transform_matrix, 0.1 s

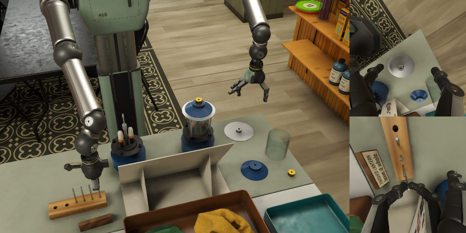R 661 -200 109, -11 0 -99, -99 9 11, 1, tips 0 -10 145, 23 88 140, 0 9 147, -23 91 139. L 377 560 159, 1 0 -100, 62 78 1, 106, tips 0 63 145, 23 -102 129, 0 -61 147, -23 -101 131. Base. Camera 1596 -135 1146, -75 20 -63, 27 96 -2
right matrix: -0.092 -0.989 -0.114 0.661 -0.996 0.092 0.005 -0.200 0.006 0.114 -0.993 0.109; gripper: 0.001; thumb: 0.000 -0.010 0.145; index: 0.023 0.088 0.140; middle: 0.000 0.009 0.147; ring: -0.023 0.091 0.139
left matrix: -0.783 0.622 0.010 0.377 0.622 0.783 0.000 0.560 -0.008 0.006 -1.000 0.159; gripper: 0.106; thumb: 0.000 0.063 0.145; index: 0.023 -0.102 0.129; middle: 0.000 -0.061 0.147; ring: -0.023 -0.101 0.131
base: 0.000 0.000 0.000

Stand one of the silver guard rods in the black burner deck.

right matrix: -0.092 -0.989 -0.114 0.661 -0.996 0.092 0.005 -0.200 0.006 0.114 -0.994 0.118; gripper: 0.000; thumb: 0.000 -0.003 0.142; index: 0.023 0.084 0.142; middle: 0.000 0.000 0.143; ring: -0.023 0.090 0.139
left thumb: 0.000 0.062 0.145; ring: -0.023 -0.103 0.128
